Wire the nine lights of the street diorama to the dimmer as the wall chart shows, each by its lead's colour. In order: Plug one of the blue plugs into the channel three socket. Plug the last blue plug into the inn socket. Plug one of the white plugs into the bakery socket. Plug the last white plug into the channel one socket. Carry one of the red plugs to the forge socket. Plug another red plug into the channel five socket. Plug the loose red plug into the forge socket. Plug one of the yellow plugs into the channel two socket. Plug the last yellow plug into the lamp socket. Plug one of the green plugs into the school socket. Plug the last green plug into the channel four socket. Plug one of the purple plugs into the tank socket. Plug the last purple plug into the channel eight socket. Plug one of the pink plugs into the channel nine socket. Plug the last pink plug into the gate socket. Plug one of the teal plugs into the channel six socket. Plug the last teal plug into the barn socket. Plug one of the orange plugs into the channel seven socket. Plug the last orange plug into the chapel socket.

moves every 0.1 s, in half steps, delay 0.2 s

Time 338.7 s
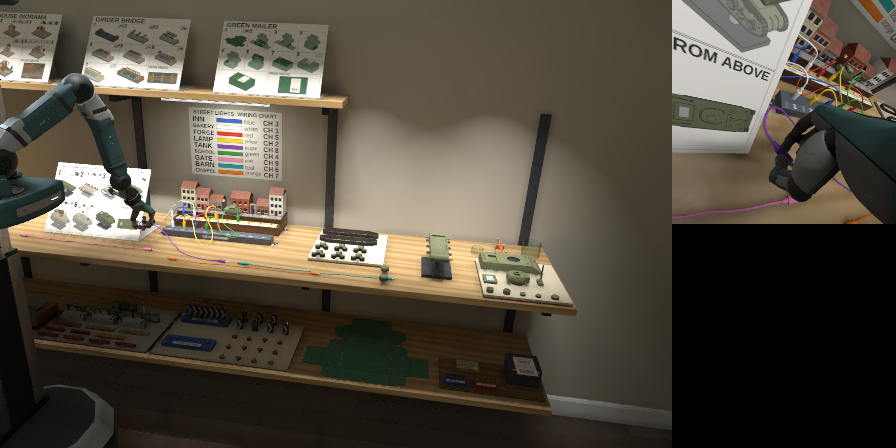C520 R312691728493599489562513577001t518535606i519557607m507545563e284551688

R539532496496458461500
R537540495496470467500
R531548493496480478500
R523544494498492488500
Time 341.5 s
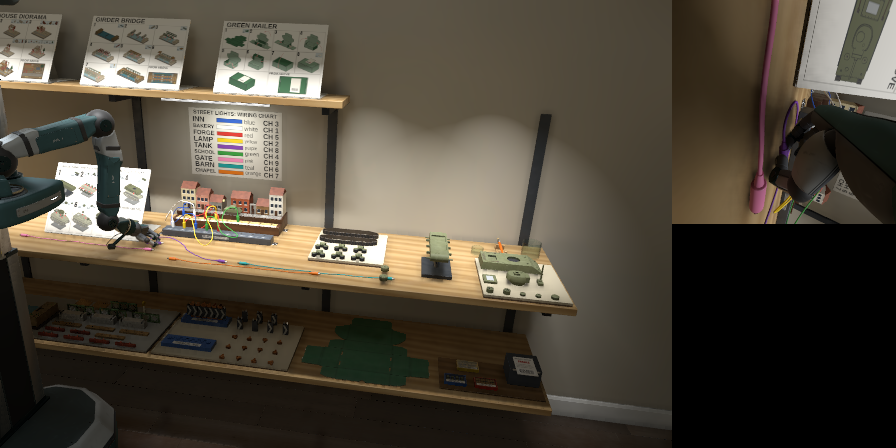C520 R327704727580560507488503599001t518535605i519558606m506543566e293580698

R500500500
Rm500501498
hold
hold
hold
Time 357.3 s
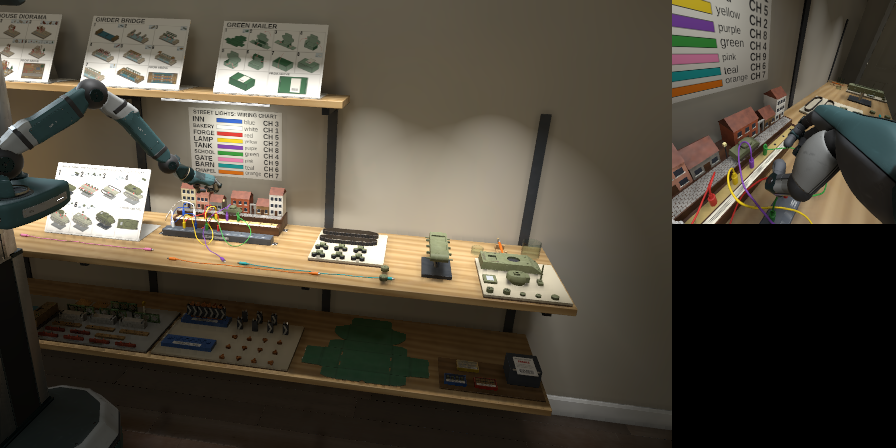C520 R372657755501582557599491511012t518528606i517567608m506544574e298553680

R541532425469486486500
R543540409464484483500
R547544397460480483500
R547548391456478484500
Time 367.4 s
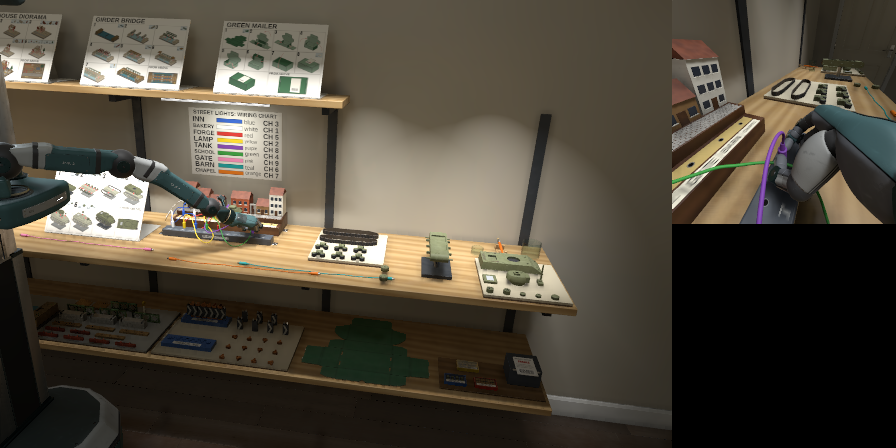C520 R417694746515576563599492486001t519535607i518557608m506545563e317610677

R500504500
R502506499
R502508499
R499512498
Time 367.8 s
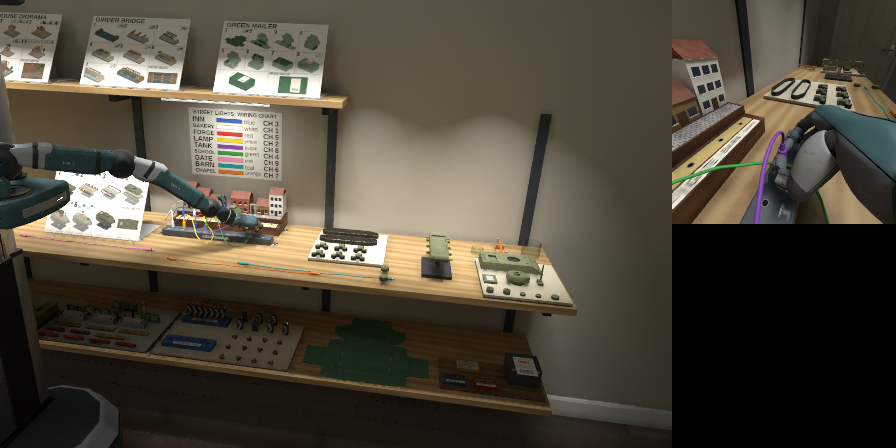C520 R418694746515576563599492486001t519535607i518557608m506545563e317611677

R499514498
R501516497
R499516498
R499518498
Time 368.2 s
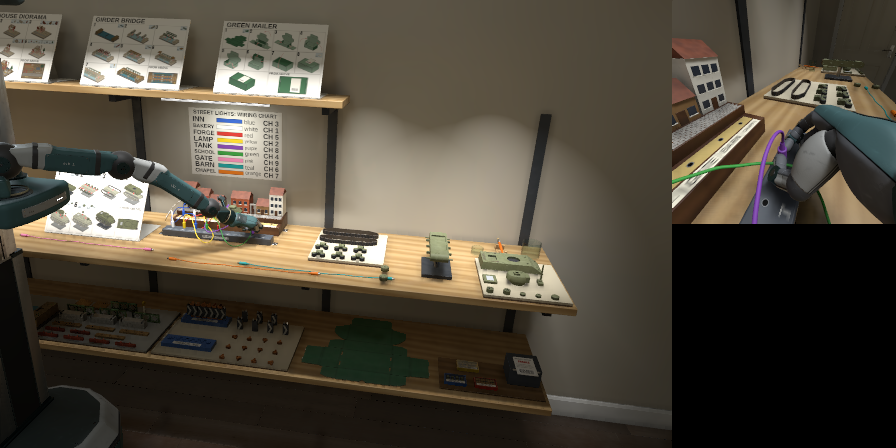C520 R418694746516576563599491486001t519535607i518557608m506545563e317612677

R499518498
R499518498
R499518498
R499518498
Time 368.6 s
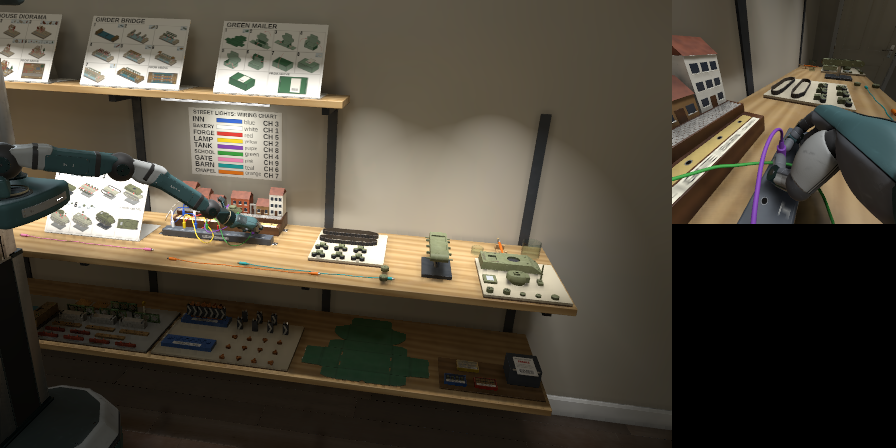C520 R418695746516576563599491486001t520535607i518557607m506545563e317613677

R499518498
hold
R499516498
hold
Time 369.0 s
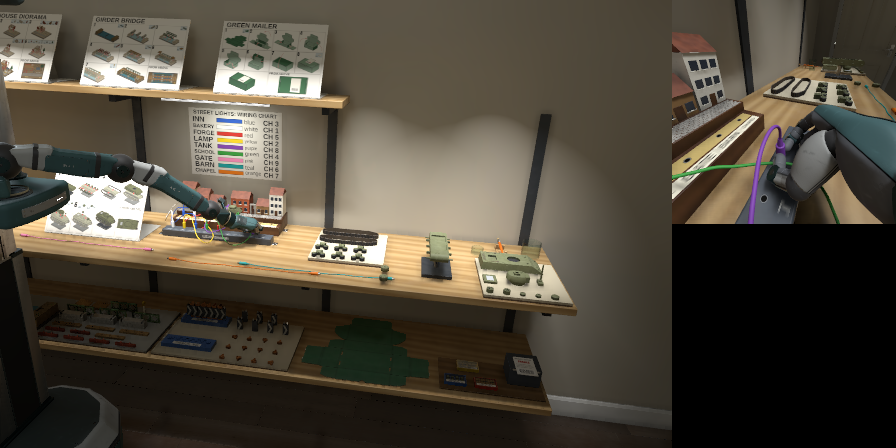C520 R418697746516576563599491486001t520535606i518557607m506545563e317614677

hold
R500510500
R502512499
hold
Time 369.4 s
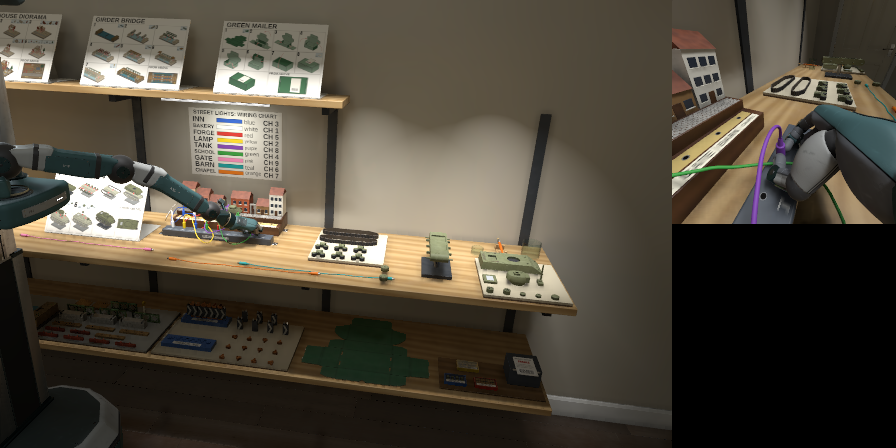C520 R418697746516576563599491486001t520535606i518557607m506545563e317615676

R499512498
hold
hold
R500502500
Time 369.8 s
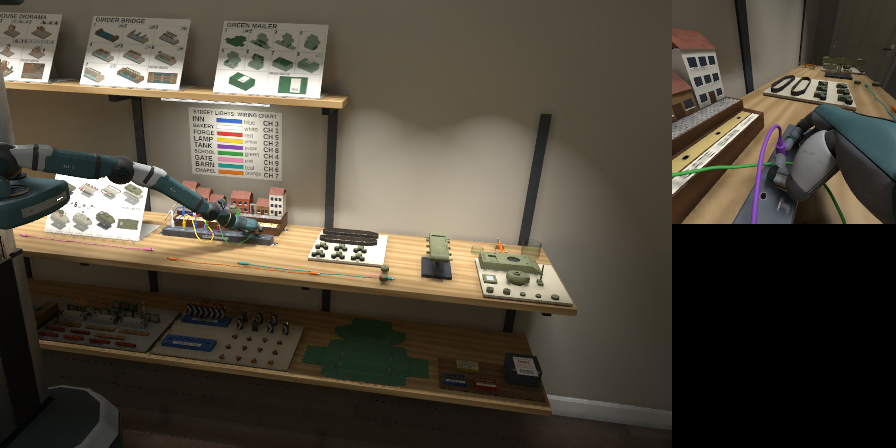C520 R418697746516576563599491486001t520535606i518557607m506545563e317615676

R499494503t500519489
R499492503t499513493i502489493m500499503
Rt498503499i500500498m500498507
Rt498494501i499508500m500499507
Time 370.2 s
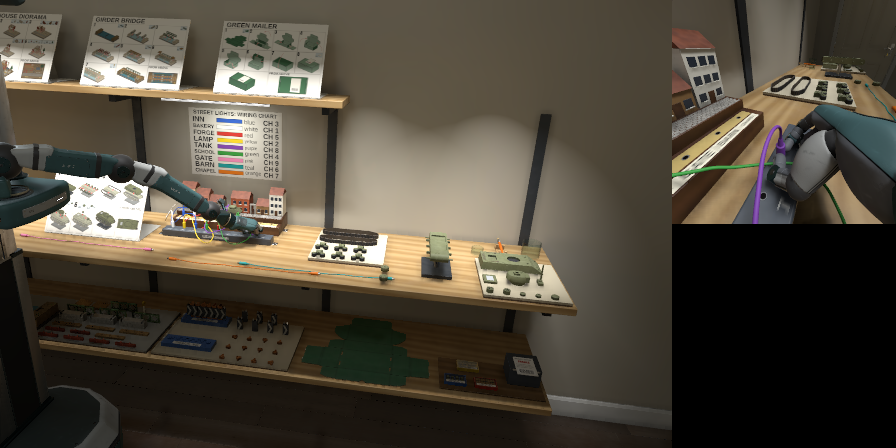C520 R417697746515576563599492486001t520535607i518557608m506545563e317613677

Rt498492501i499509500
Rt499491501i499509500m500500502
Rt500495499i500503500m500500505
Rt500499499
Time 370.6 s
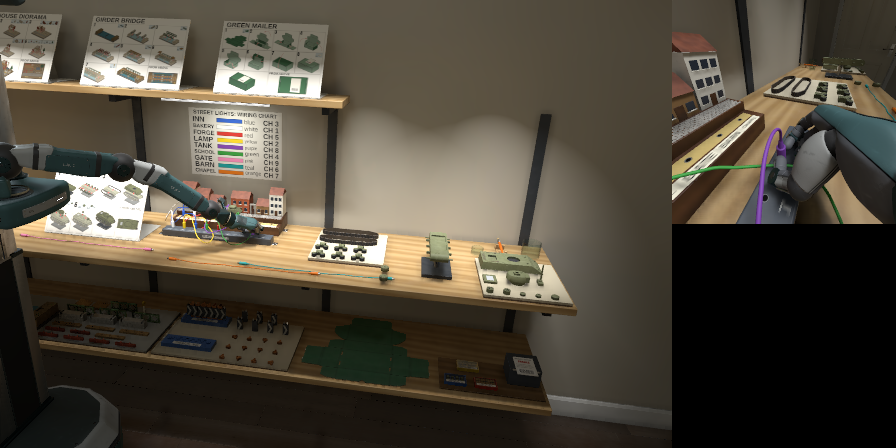C520 R417696746515576563599492486011t517528608i517566608m506544570e317613677

R499498498
R499492485500502500500
R497478474500504500500
R497450474
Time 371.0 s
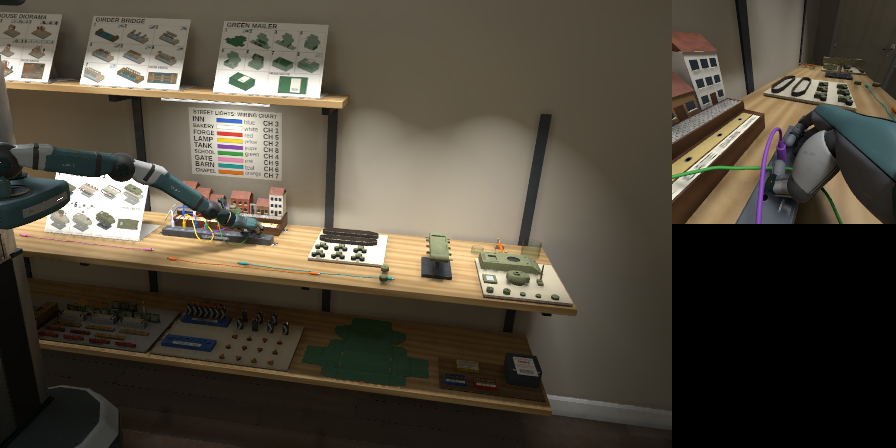C520 R417696746515576563599492486012t517527607i518566607m506544574e317611677

R496422484
R495398493
R491384493
R469388479
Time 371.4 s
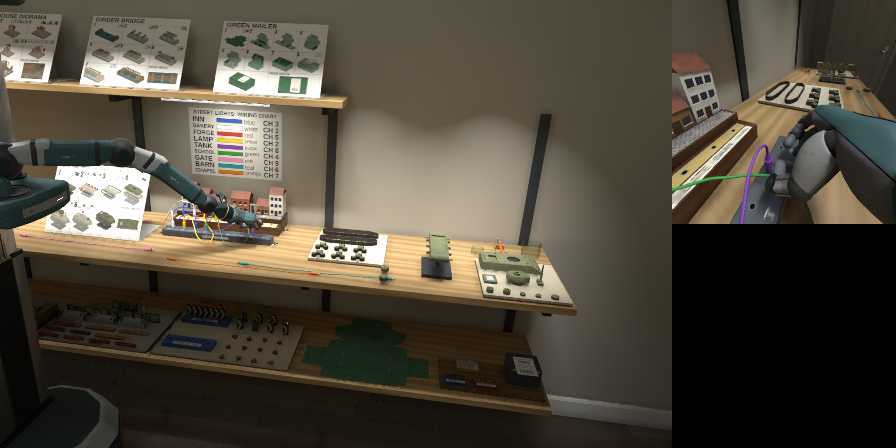C520 R417681741517576563598491484012t517528607i518566607m506544574e318592676

R443402466
R427430459501500502500
R422456456
R433476463
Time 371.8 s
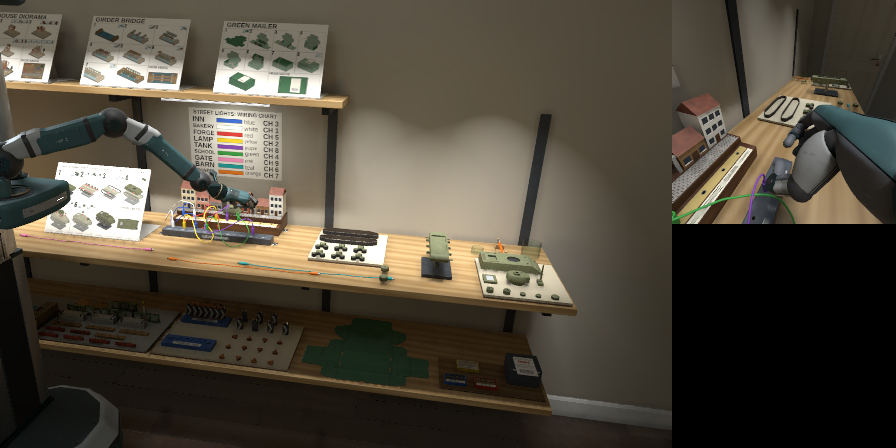C520 R409661735517576563598491484012t517528607i518566608m506544574e312565672

R449484472
R469492486
hold
R499502503500500500500
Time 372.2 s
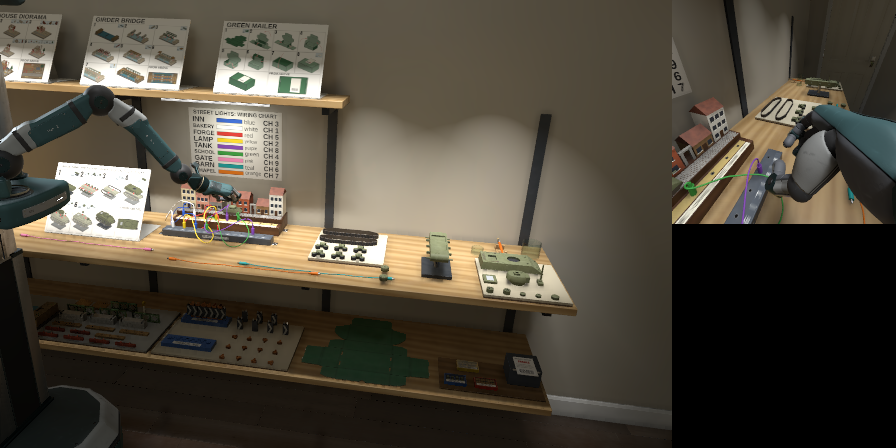C520 R396656728517576563598491483012t517528607i518566608m506544574e307555669

hold
hold
R480506497491492499500
R457514494482484496500
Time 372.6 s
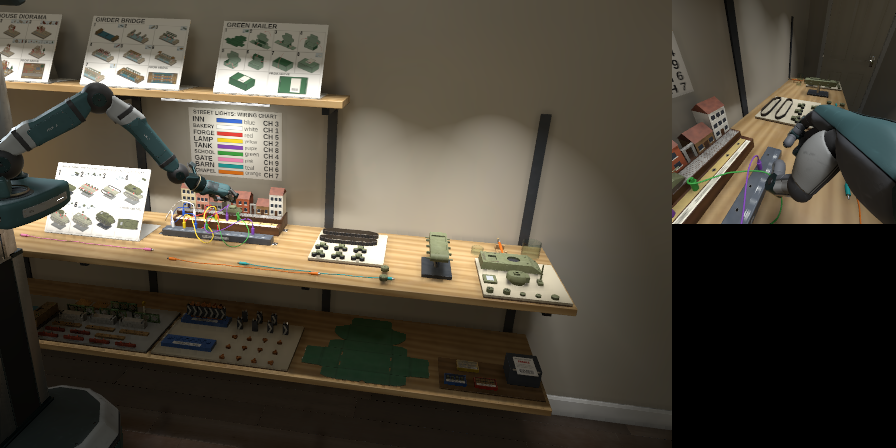C520 R396656728517576563598491483012t517528607i518566608m506544574e307555669

R437522491474478493500
R423528488469472490500
R410534482462466489500
R401538479459460487500
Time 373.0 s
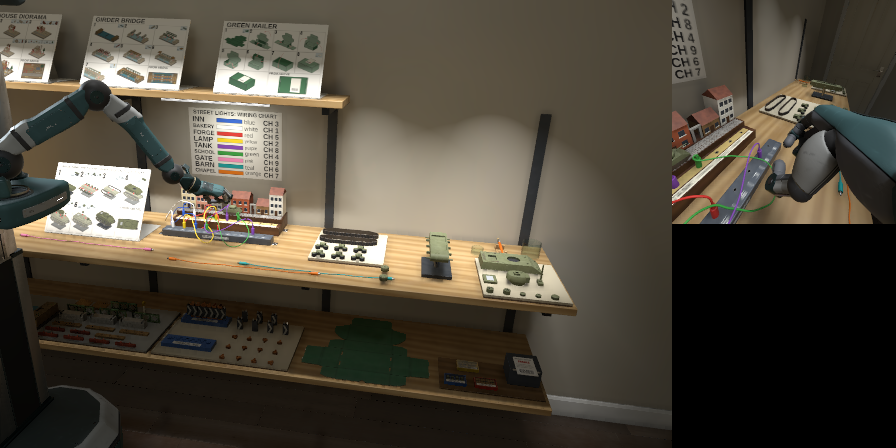C520 R385660726513584553599486497012t517528607i518566607m506544574e304551669

R394540479457456486500
R394540478458456486500
R395542475459456487500
R398542472459454487500
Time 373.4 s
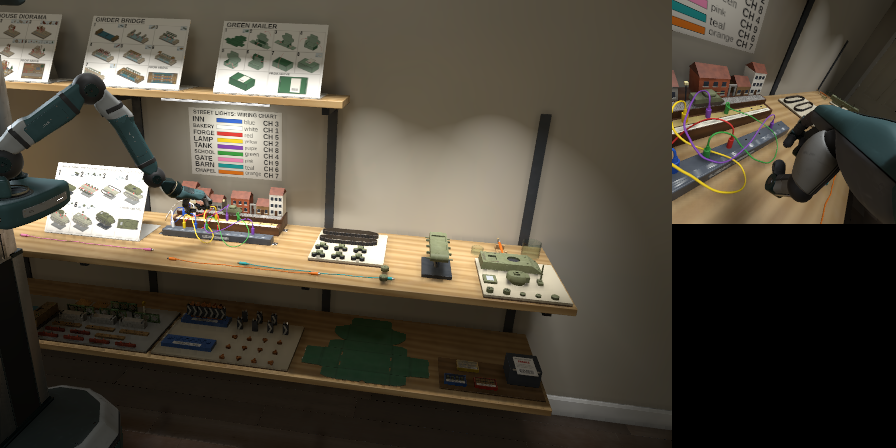C520 R362670719511596526591480536012t517528607i518566608m506544574e299546671

R400544471461454487500
R401546468463452486500
R402548466463452486500
R408550466465454487500
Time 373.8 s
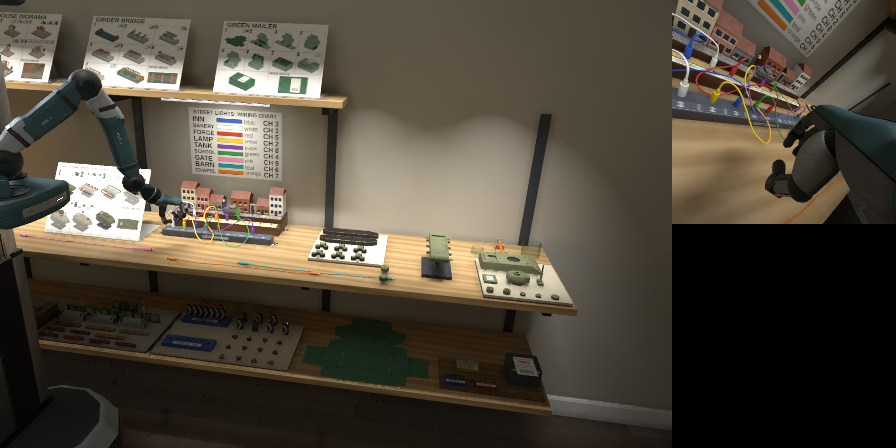C520 R343678712516599505574485565012t517528607i518566607m506544574e296546674

R421554470472460489500
R440556475478468493500
R465554487488482496500
R488546496
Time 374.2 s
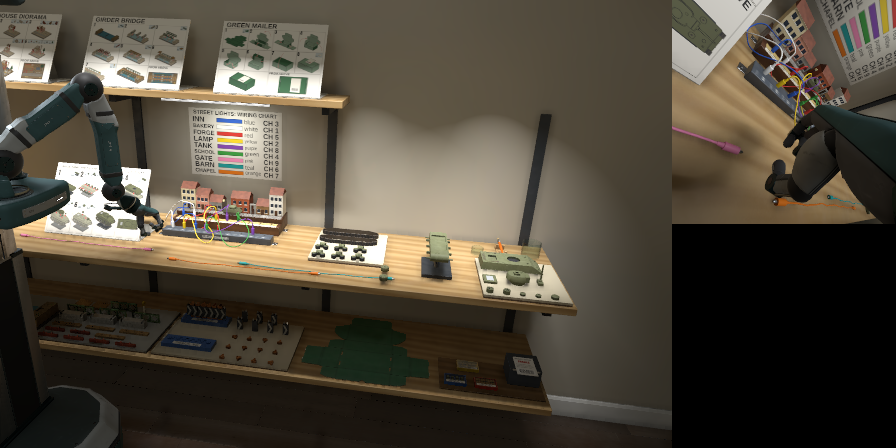C520 R326689704526596489549497587012t517528607i518566607m506544574e297551680

R498528501
hold
hold
hold
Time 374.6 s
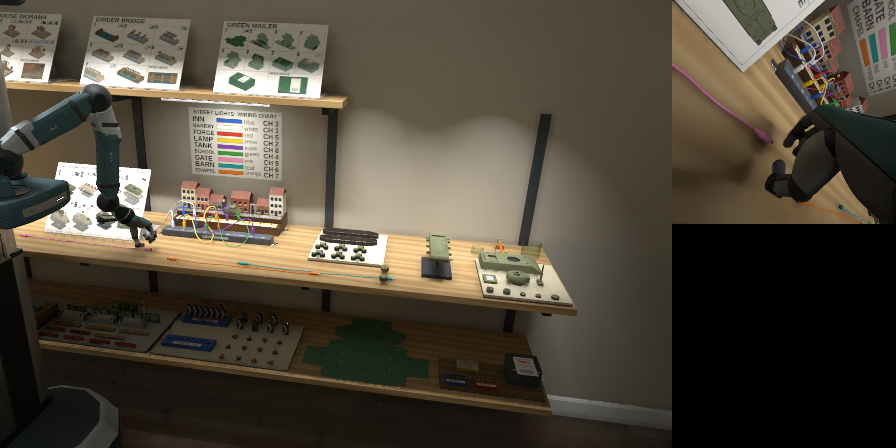C520 R323697703528595487544500590012t517528607i518566607m506544574e299558683

R498502507499494496500
R495506517497486491500
R492512524495478487500
R491516529494474483500
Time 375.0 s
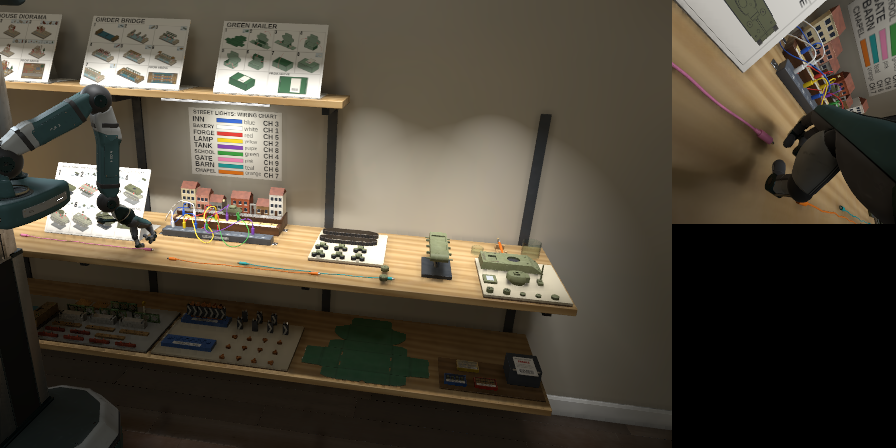C520 R323697704530594487541499591012t517528607i518566607m506544574e299559685

R493526526494476485500
R494534519496482489500t500504500i500496500
R495532510498490494500t500503499i500498499m500500499
R498524505500496496500t500504500i500496500m499500500
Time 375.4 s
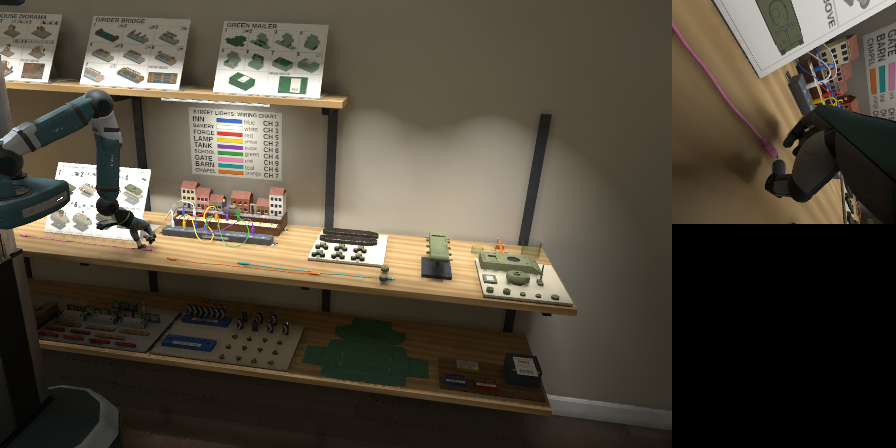C520 R322701710542590489525500597012t517528607i518566608m506544574e299565690

R498514501499494492500t500501499i500499499m500500499
R498504501497488486500t500502499i500497499m500500498
R497504499497482480500t501504498i501496498m500500497
R498502501495478474500i501496499m500500497
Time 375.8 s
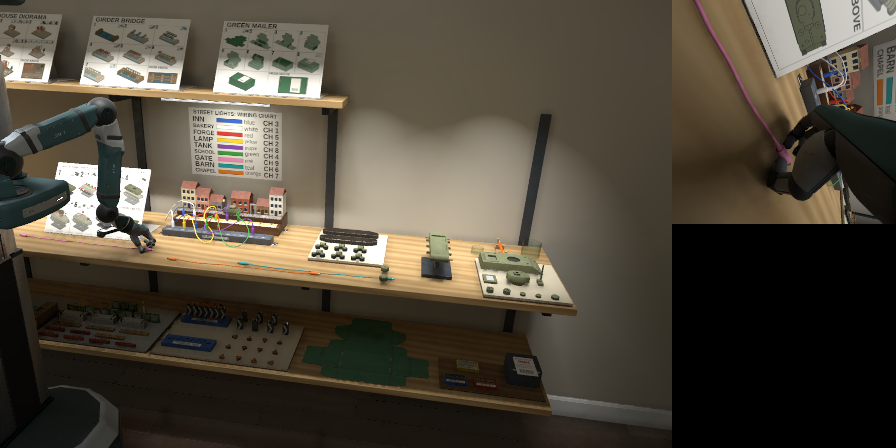C520 R322705711548587491519499598007t517531606i518563607m506544574e299570692

R497502499493476470500t501504499i501496499m500500497
R499502498495478470500i500497500m500500497
R499502498495482474500t500503500m500500497
R499502498495486481500i500497500m500500497
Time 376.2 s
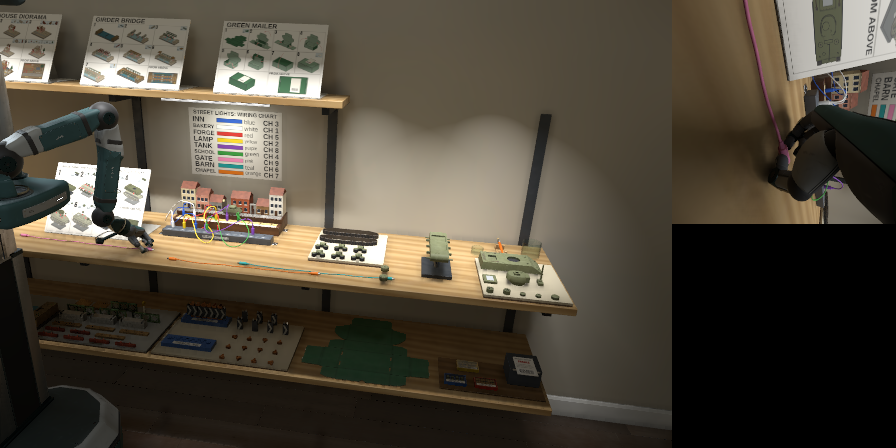C520 R322705711565576497503501600001t518535604i519560605m506544570e299576694

R499502498498492488500m500500497
Rt500501500i500498500m500500497
hold
Rm500501499
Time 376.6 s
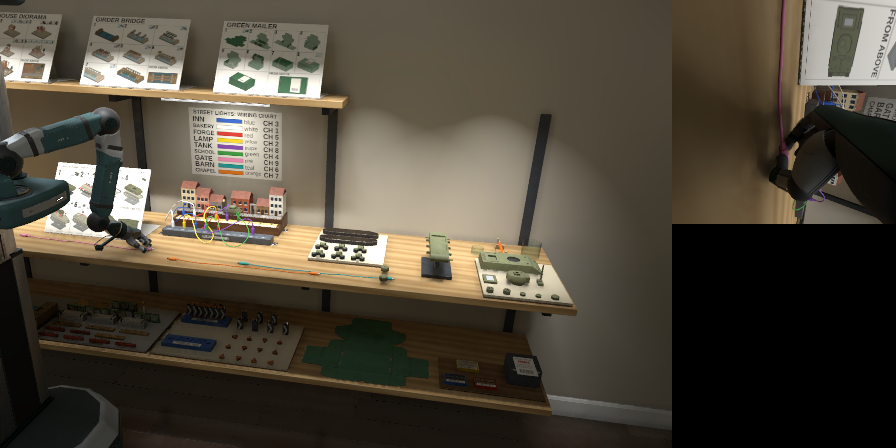C520 R322705712573568501495503600001t518535605i518559606m506544566e300578695

Rt501503499i501496499
R501502497499500498500m500501499
R501504497500494489500t501504499
R499504498501490480500i500495499m500500498
R499504498501492485500
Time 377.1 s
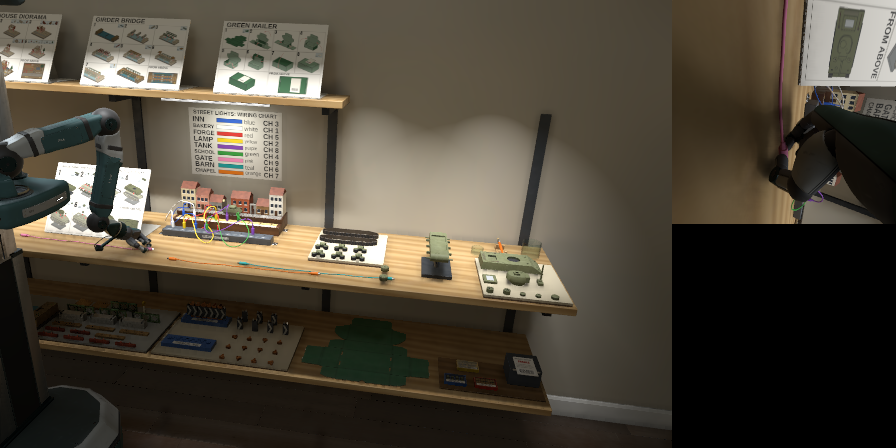C520 R322704712574567502495503600001t518535605i519559606m506545564e300580695

hold
hold
Rt501506497i501494497m500500501
R502500499t501512494i502489494
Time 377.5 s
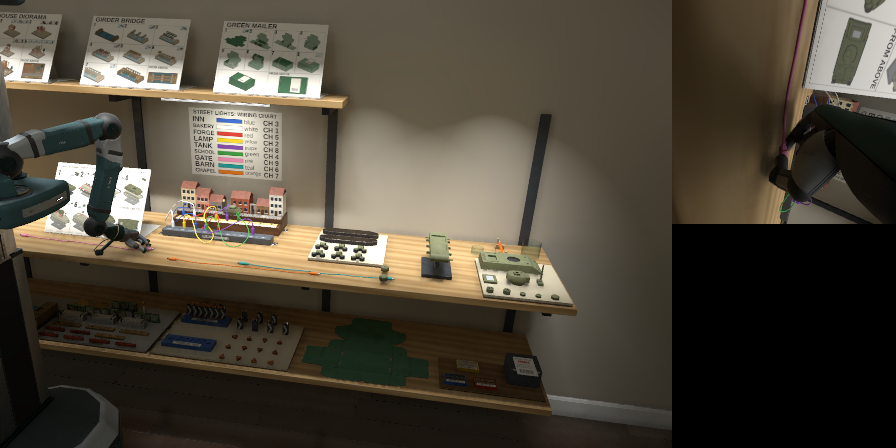C520 R322704712580560506490503599001t518535605i518559607m506544563e300583696

R502490499t502517491i503485491
R502474499
R502454499504506505500t502514492i503487493m500501499
R503444501511512513500t501510495i501491495m500501498
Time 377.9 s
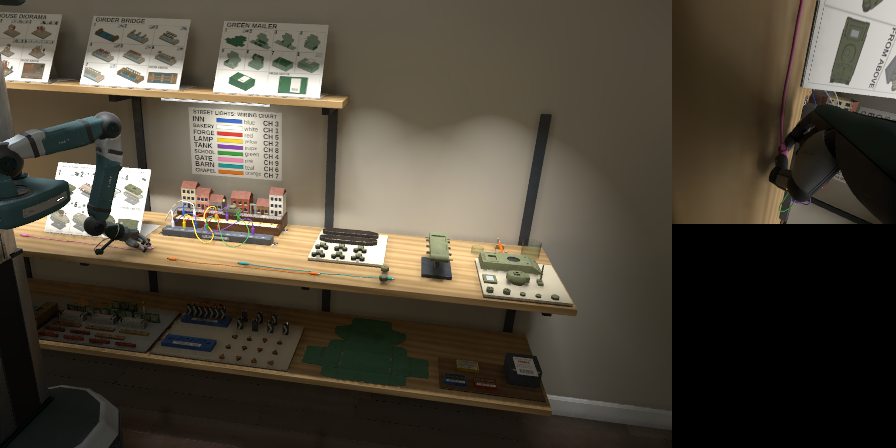C520 R322702712580560506491503599001t518536606i519559607m506545564e299580696

R503448503519520523500t501508496i501492496
R503458503526528531500
R504466505533532537500
R507470506534534539500
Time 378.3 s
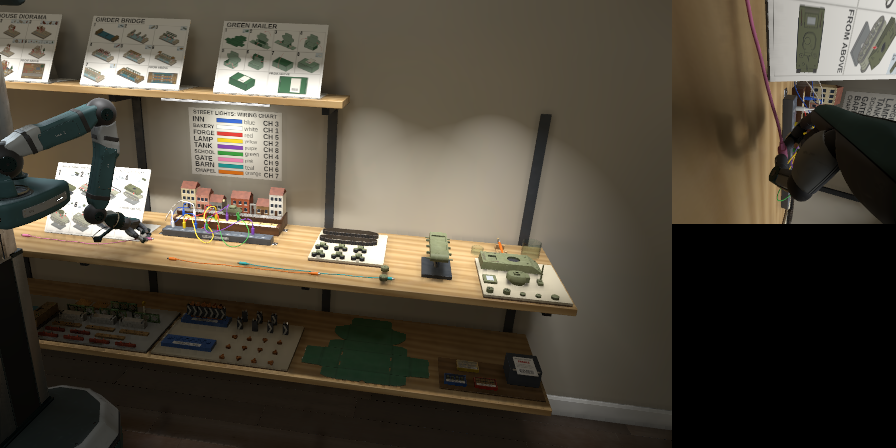C520 R323692712570571504505490599001t518536606i518559607m506546562e298567692

R506474504534534539500
R505476502535536538500
R505478502535536538500
R506480504535536536500
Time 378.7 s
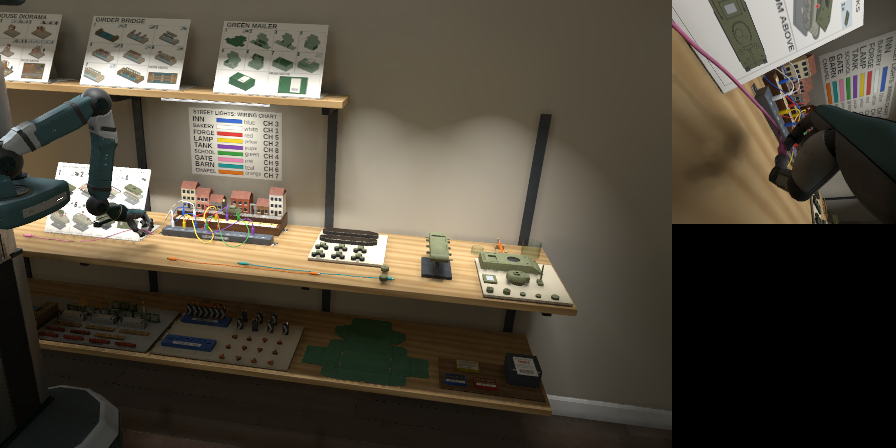C520 R323687713549587509535471589001t518536606i518558607m506546562e297560688

R506480504535536536500
R505482502535536536500
R504482500535536536500
R503482501535536536500t500509495m500500501
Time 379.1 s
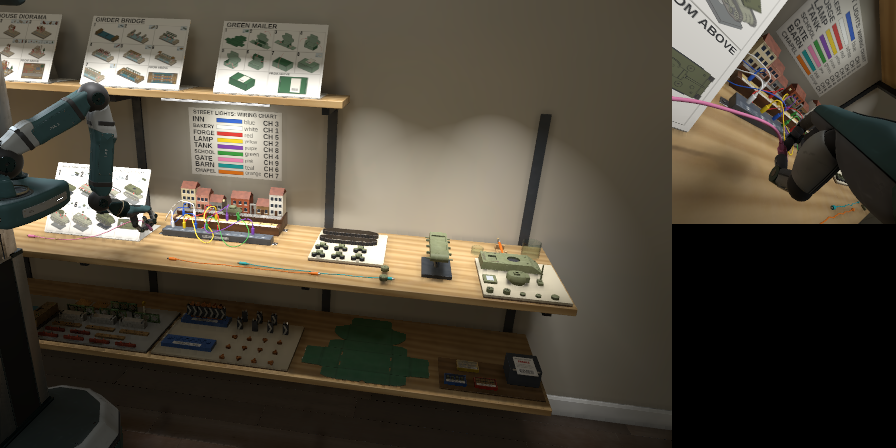C520 R323683715528593523565464567001t518536606i518558607m506546562e296555684

R503484501537536536500t500508496
R504484500537536536500t500509495
R504484500537536536500
R503484501537536536500t501508496
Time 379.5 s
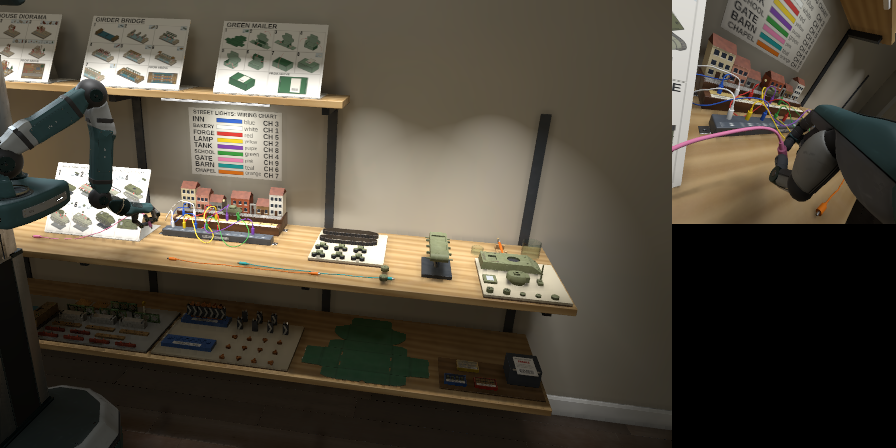C520 R323679716511590543588471537001t518536606i518558607m506546562e296553682

R503488501533532532500t501510495i502491495
R503490501527528528500t501508496i502492496
R500490500524522523500
R500492500517518517500
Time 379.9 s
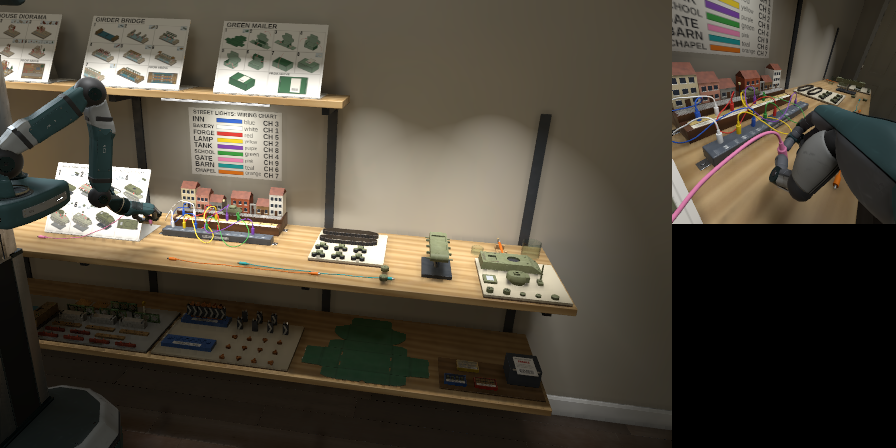C520 R323676717503578562599488510001t517536606i519558607m506546563e296552681

R500496500510510509500
hold
hold
R500500500500500500500
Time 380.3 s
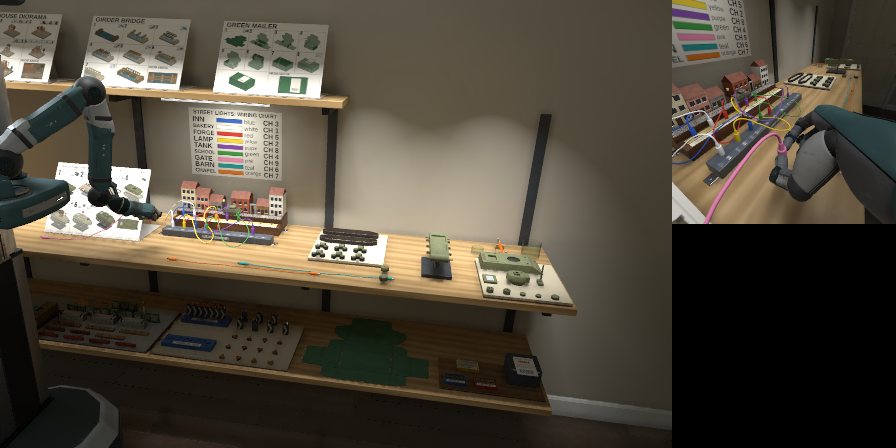C520 R323674717502573568600496501001t517536606i519558607m506546563e296551681

B506500500
B518500500
B532500500
B545500500
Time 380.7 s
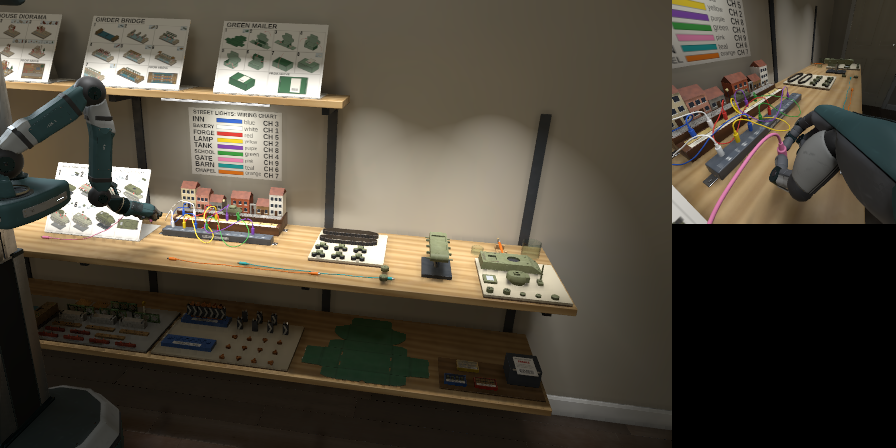C520 R327674717502573568600496501001t517536606i519558607m506546563e299551680

B554500500
B559500500
B560500500
B558500500
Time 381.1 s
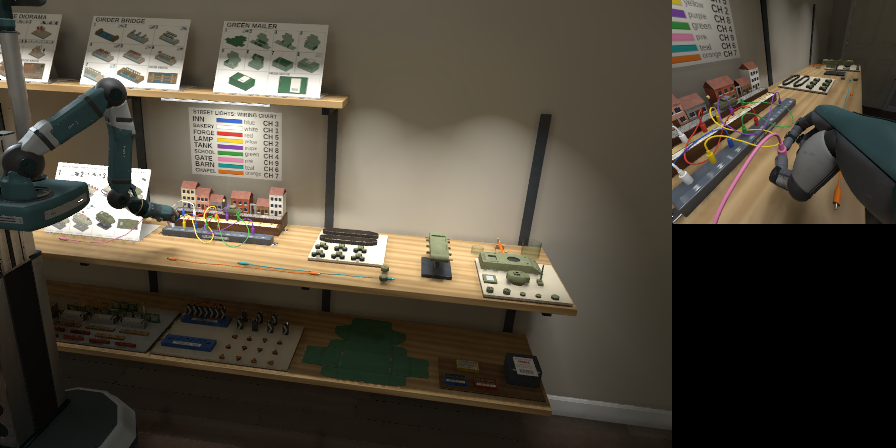C520 R348674714502573568600496501001t517536606i519558607m506546563e321551677

B552500500
B542500500
B528500500
B514500500
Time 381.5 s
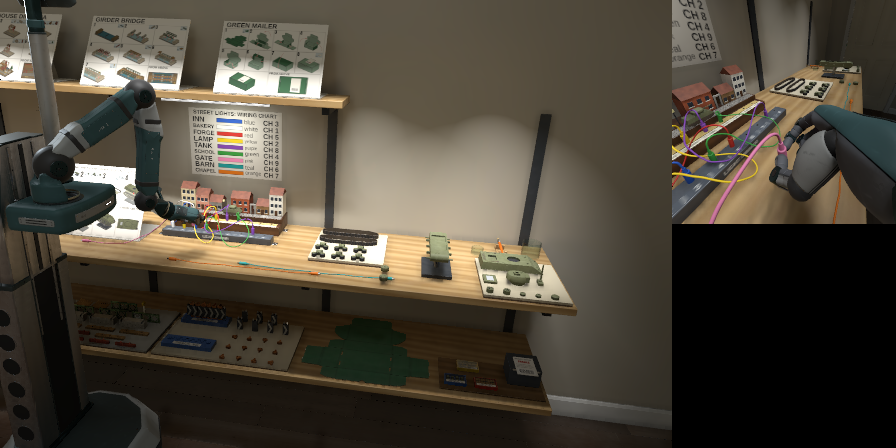C520 R372675710502573568600496501001t517536606i519558607m506546563e342551674

hold
hold
hold
hold
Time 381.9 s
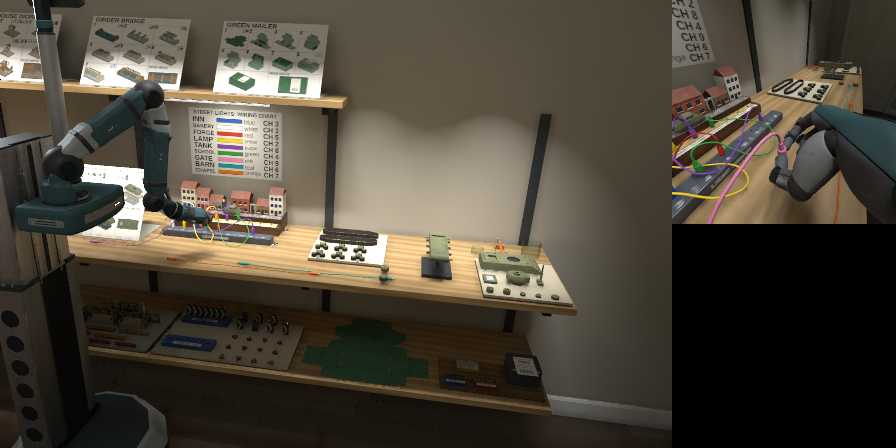C520 R373674710502573568600496501001t517536606i519558607m506546563e346551674

hold
hold
hold
R519496512
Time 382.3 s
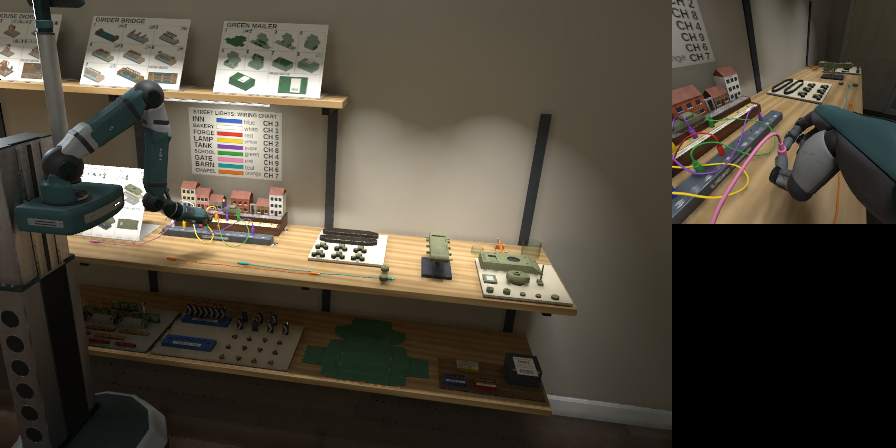C520 R373674710502573568600496501001t517536606i519558607m506546563e346551674

R542492527500502500500
R562488541
R577484548500504500500t502509495
R595482555500504500500t502511494i501490494
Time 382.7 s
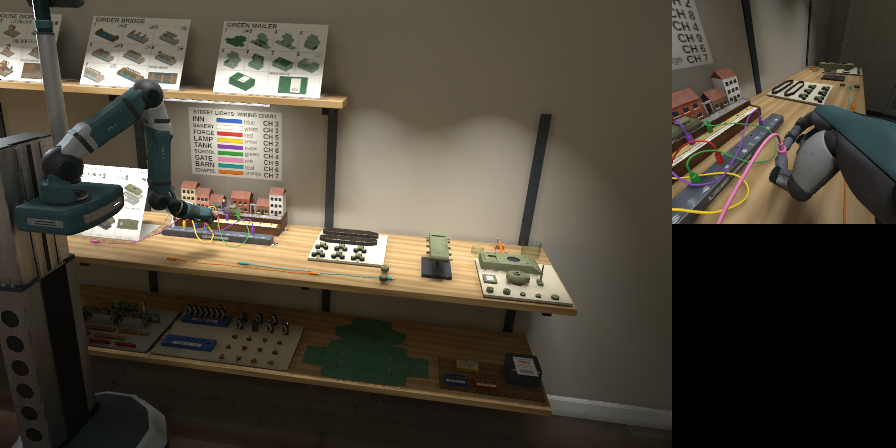C520 R381673715503573568600496500001t517536606i519558607m506546563e346550673

R606480557500506500500t502512493i501488493
R615482558500506500500t502514492i502487492
R616482555500506500500t502516490i503486491
R618488552t502518489i503484490
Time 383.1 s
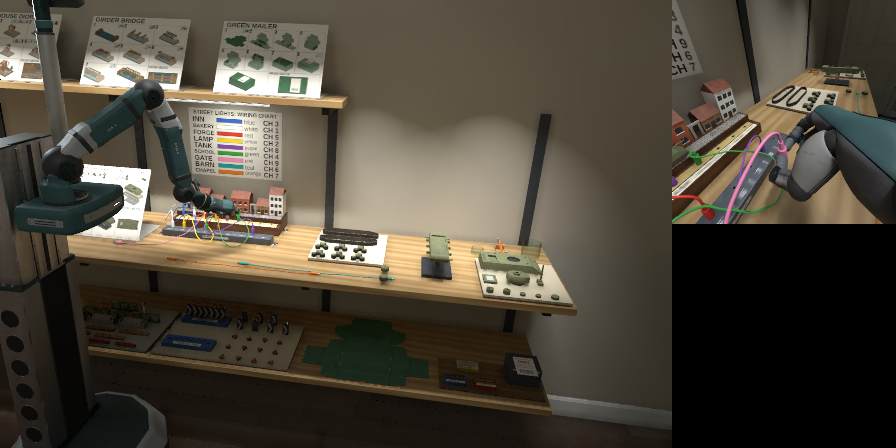C520 R402669728505573569600497497001t518535606i518558607m506546563e348552671

R615500551499504498500
R595534548i503483490
R567564541
R536580529
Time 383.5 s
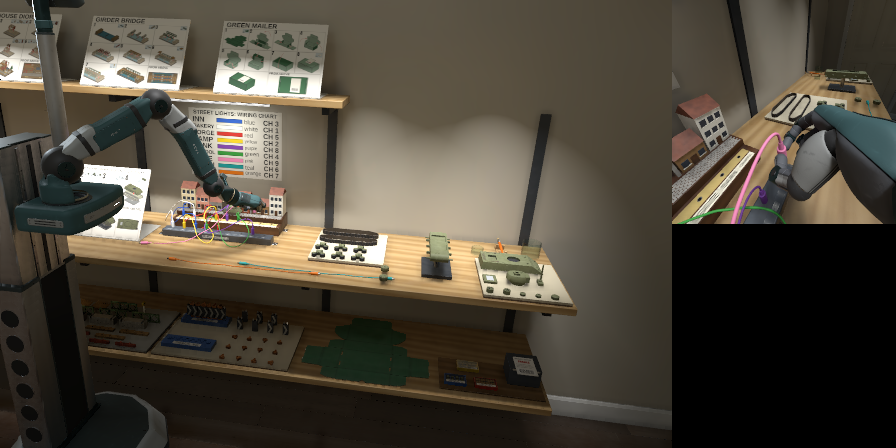C520 R425671740507573568600496494001t518536606i520558607m506546563e354562674

R513580517
R502566506
R499548498500500500500
R500526496t502517490i503485490
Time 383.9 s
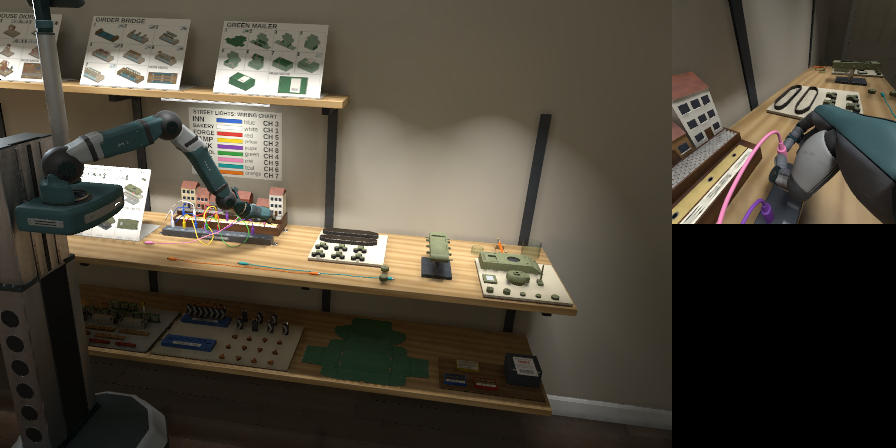C520 R430686745506573568600496495001t518535607i518558608m506546563e359578678

Rt501513493i502488493m500500499
R499500498t501509495i502492495
hold
hold
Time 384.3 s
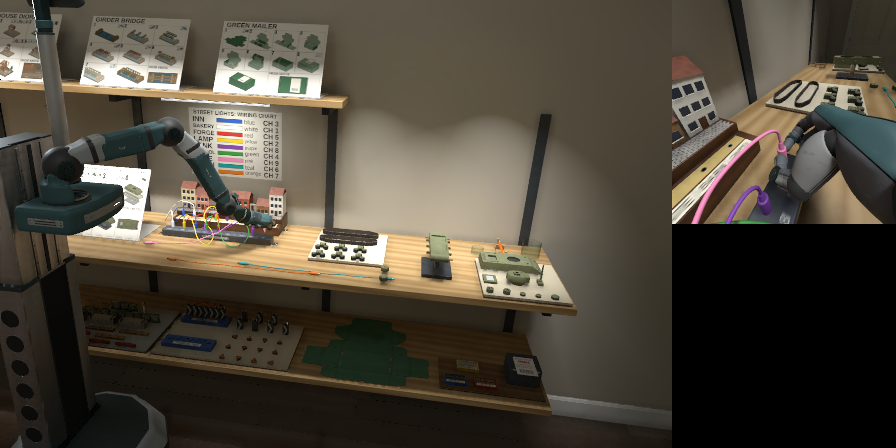C520 R430690745506573568600496494001t518535607i518558608m506546562e359581678

R500506500497498499500m500500501
R500510500496496500500
R500512500494496500500
R500512500494496500500
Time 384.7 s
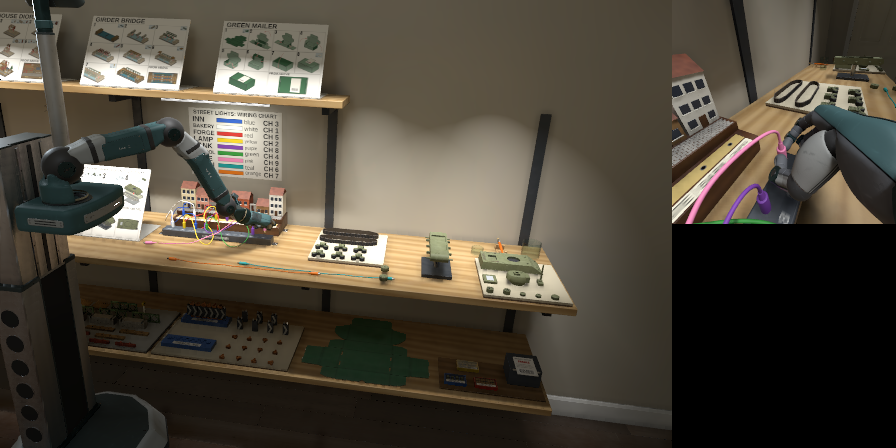C520 R430691745506574567600496496001t518535607i520558608m506546562e359582678

R500510500496498500500
R500508500
R500508500
R500508500
